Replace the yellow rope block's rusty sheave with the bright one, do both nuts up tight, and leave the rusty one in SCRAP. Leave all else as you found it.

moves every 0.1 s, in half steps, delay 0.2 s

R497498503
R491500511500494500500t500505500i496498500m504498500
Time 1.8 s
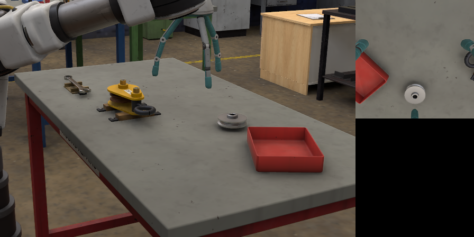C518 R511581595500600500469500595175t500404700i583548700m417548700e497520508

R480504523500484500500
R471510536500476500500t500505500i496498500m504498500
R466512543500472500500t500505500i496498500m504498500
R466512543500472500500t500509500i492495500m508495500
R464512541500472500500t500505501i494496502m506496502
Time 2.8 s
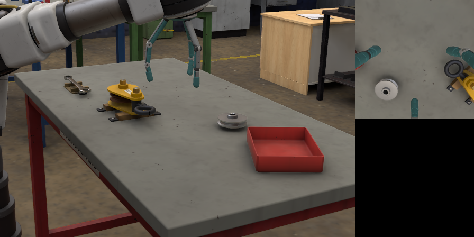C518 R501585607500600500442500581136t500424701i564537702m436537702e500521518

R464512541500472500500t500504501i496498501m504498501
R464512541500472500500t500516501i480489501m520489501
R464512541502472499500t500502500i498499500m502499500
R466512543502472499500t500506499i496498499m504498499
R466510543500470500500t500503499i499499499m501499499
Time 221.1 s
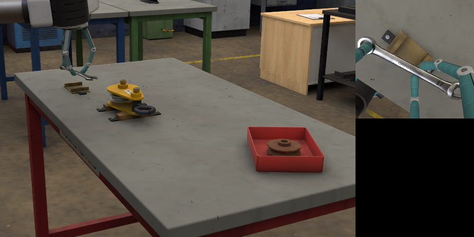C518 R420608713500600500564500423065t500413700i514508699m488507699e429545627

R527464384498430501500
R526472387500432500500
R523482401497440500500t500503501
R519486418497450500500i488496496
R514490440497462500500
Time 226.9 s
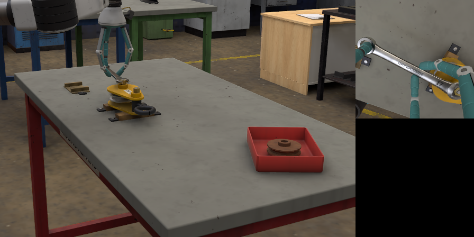C518 R452603687499600500533500406065t500413700i514508699m488507699e426543603

R533498508500546500500
R532498504500546500500
R533498501502544499500
R534498500502544499500
R534498497500544500500i490499497m512498496
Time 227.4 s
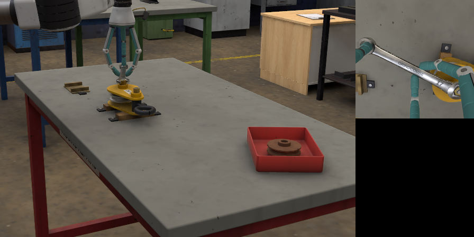C518 R460603689499600500500500400065t500413700i514508699m488507700e427543607

R534498494499546498500
R535498491499546498500i489498497m511499497
R535498488500546497500
R534498487502546499500
R534500484502546499500
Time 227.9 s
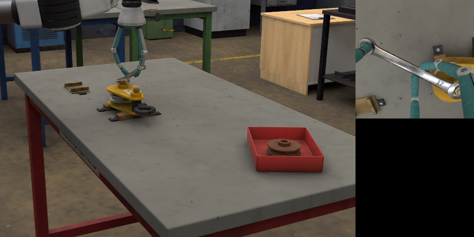C518 R467603688499600500469500405066t500412700i514508699m488507700e427543610

R532500482500548500500
R531500478499548498500
R530498477499548498500
R527498474500546497500
R528498471502548499500
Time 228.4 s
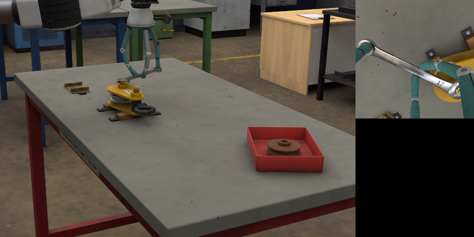C518 R474603686499600501440500420066t500412700i514508699m488508700e427543610

R526500469502548499500i490499497m511497496
R525500468499550498500
R521500466499548498500
R519500465499546498500
R513500473499536498500
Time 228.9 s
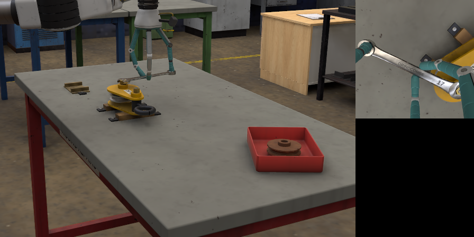C518 R480603681500600501418501443066t500412700i514508699m488508699e427543609

R507500481
hold
hold
hold
R501500486500512500500
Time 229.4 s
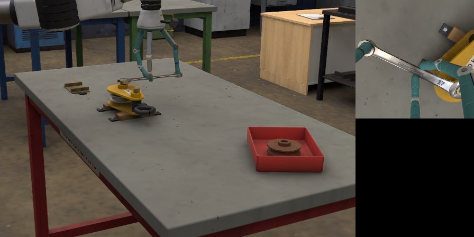C518 R482604678500600501410501457066t500412700i514508699m488508699e427543607

R504500483500518500500
R506500482500518500500
R502500485499514498500
Ri489498497m509497497
hold
hold
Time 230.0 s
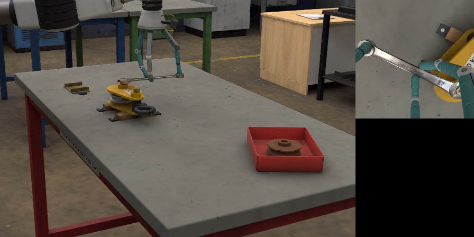C518 R483604676500600501407501463066t500412700i514508699m488508699e426543606

R501500486500514500500i489498497m511497497
R503500482500520500500
hold
R501500486499514498500
hold
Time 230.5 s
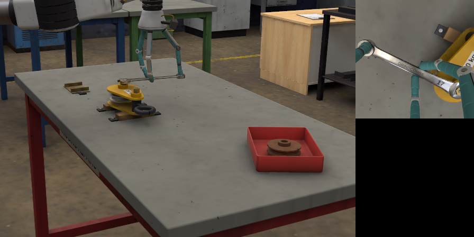C518 R483604675500600501406501467066t500412700i514508699m488508699e426543606

hold
hold
R501502486499514498500
R503502482499520498500
R503502479500520500500
Ri489499497m509496497
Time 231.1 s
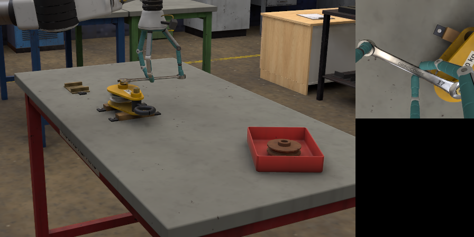C518 R483604675501600501405501469066t500412700i514508699m488508699e426543605

R499500487i489499497m508497497
hold
Rm510497497
hold
R499500487499512498500
R501500483499518498500
R501500480499520498500
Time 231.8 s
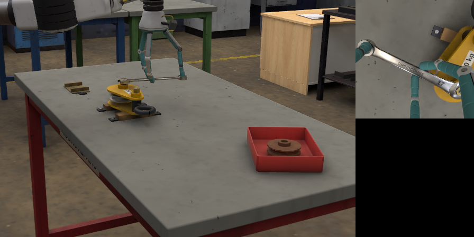C518 R484604674501600501403501475066t500412700i514508699m488507699e426544604

hold
hold
hold
R500500484497516500500
R500500479497522500500
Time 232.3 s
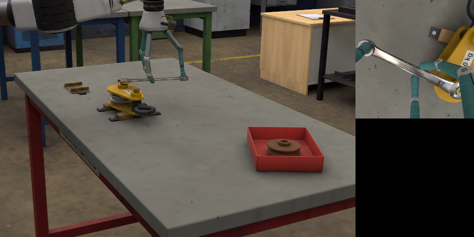C518 R484604672501600501402501480066t500412700i514508699m488508699e426544603

R500500479499522498500
hold
Rt500508502i489495497m508494497
hold
hold
